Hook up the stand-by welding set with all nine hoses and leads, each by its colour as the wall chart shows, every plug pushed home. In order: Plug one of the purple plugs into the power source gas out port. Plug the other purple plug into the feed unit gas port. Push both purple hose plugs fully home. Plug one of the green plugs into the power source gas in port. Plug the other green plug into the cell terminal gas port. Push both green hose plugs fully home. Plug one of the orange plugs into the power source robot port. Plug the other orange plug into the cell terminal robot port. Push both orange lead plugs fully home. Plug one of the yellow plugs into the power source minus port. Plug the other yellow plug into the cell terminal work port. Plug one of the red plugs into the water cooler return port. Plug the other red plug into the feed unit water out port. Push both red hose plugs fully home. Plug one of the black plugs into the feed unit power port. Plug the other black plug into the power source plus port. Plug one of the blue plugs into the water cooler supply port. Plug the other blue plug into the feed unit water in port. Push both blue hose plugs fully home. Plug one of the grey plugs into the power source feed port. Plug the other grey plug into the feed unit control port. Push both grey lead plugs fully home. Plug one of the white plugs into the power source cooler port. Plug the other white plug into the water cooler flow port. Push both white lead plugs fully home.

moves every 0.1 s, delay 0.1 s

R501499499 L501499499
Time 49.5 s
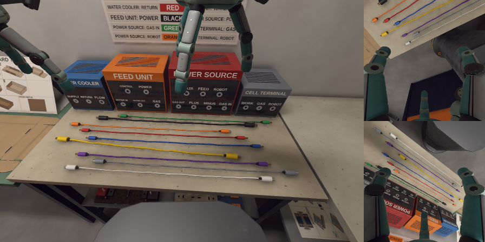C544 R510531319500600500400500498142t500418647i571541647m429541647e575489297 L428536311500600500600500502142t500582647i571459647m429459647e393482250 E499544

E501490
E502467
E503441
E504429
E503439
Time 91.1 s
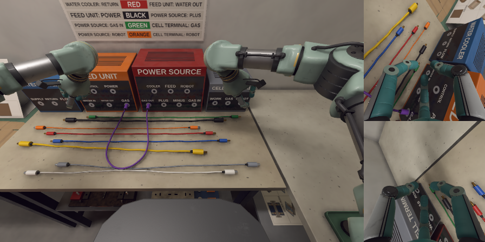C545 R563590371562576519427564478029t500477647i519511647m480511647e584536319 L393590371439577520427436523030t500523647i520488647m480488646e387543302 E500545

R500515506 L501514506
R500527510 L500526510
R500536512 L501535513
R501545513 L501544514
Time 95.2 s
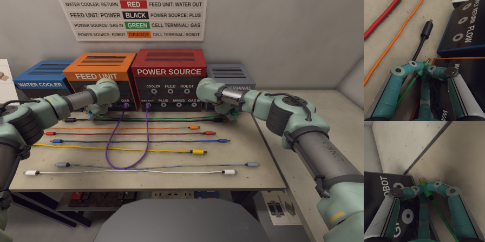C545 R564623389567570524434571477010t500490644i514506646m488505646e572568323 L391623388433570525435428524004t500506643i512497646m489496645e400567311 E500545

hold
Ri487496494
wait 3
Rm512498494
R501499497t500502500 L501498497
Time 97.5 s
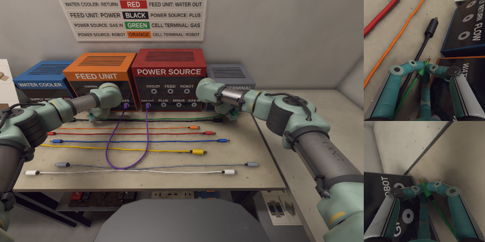C545 R565623389567570524434572477010t500490645i514506646m488506646e572568323 L391628388432569525435428524014t500513644i514497644m484494645e401569311 E500545

R500498498 Lt500509502i509488503m495494501
Li508487503m499497501
Lt500501501i507488503
Li506487503
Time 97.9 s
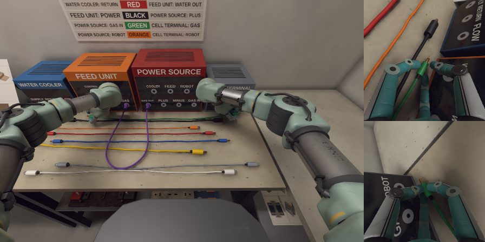C545 R564623389567570524434572477010t500490645i514506646m488506646e572568323 L391627388432569526436428524027t500522646i519493645m480489646e400569311 E500545

Lm500498501
Rm513498494 Li506487503
L501501498
L501494498i506487503m500499500
L502487496i505487504
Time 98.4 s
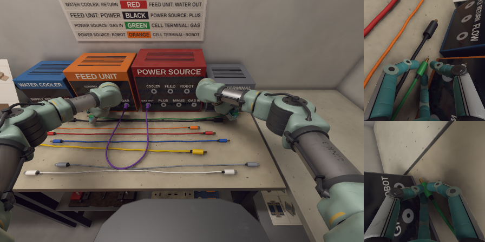C545 R564623389567570524434571477010t500490645i514506646m488506646e571568323 L391627388432569525436428525029t500522646i520490645m480488647e400569311 E500545

Ri485498493 L504480490i505487504
L506476482m500501500
L508474477i502496501
L509474475i498505499
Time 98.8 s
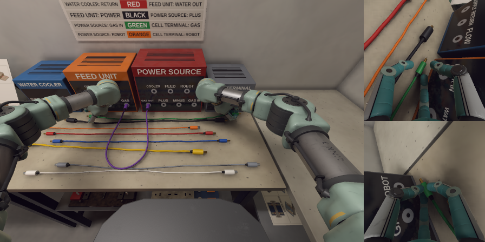C545 R564623388567570524434572477010t500490645i514506646m488506646e572568323 L392621384433569526435428525036t500522647i524478649m480489647e397565309 E500545

L507480481i496509498
L505488488i496509498
Li497506498
hold
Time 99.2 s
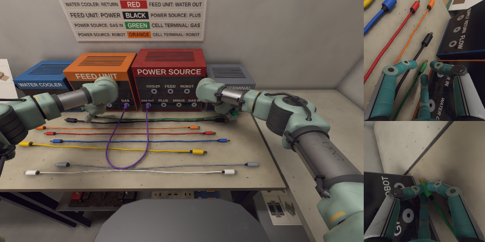C545 R564623389567570524434572477010t500490645i514506646m488506646e572568323 L394617380433569526435428524030t500522647i521487647m480489647e394563307 E500545

hold
hold
Rt501500500 L498502504499501498500t500497500i497502500m503501500
L495507510498502496500t500497499i496502498m504502498
L492514518498504494500t500498500i498502500m502501500
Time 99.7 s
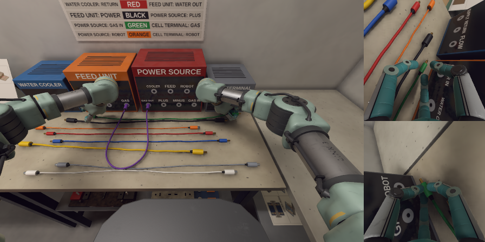C545 R564623389567570524434572477010t500490645i514506646m488506646e572568323 L394617380433569525435428525028t500521647i520489647m481489647e394563307 E500545

L490518522497505493500t500498499i497502499m503502499
L491521520498505493500t500495498i494503498m506504497
L493522514498504495500t500499500i499500500m501501500
L496519508t500502501i501499501m498499501
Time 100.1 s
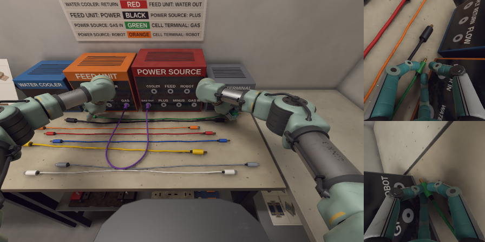C545 R564623389567570524434572477010t500490645i514506646m488506646e572568323 L391623387439575526431434530017t500517645i514492645m486492645e396567308 E500545

Ri486497493 L499513503
L501507500t500502501i502499501
L501503499
hold
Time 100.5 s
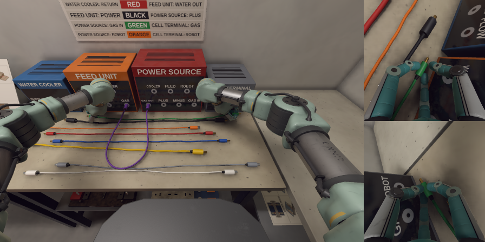C545 R564623389567570524434572477010t500490645i514506646m488506646e572568323 L390627389441576526431435532022t500520646i516491646m484491646e397568309 E500545

hold
Li501498501m499498501
hold
Li501497501
Lm498497501
L499500498t500496500i497499501m502500501
L499501498t500495500i496501501m503501501
